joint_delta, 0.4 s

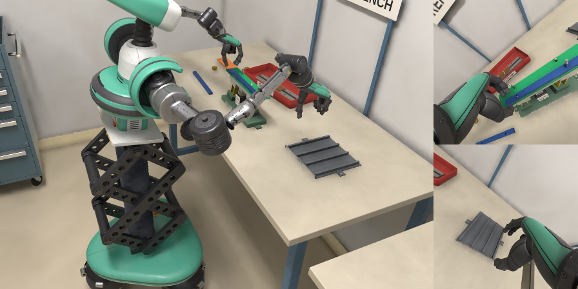R joints 112 87 -84 109 83 -75 22, 495 -405 1074, 1 -1 -100, 100 0 1, 66, tips 15 6 124, 24 87 126, 6 87 126, -10 40 66, -21 39 60. L joints 108 47 -80 128 68 -94 80, 441 84 1051, 0 0 -100, -100 -1 0, 27, tips 15 -25 124, 23 -68 125, 6 -68 125, -10 -40 66, -22 -39 59. Torso joints 227. Base. Camera -258 -1314 1750, 34 74 -58, 92 -40 2

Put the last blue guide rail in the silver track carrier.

R499500499501499501501501t500499500i500500500m500500500r500500499l500500500 L457735518597506581377501t500500500i500500500m500499500r500500500l500500500 T501 B500500500
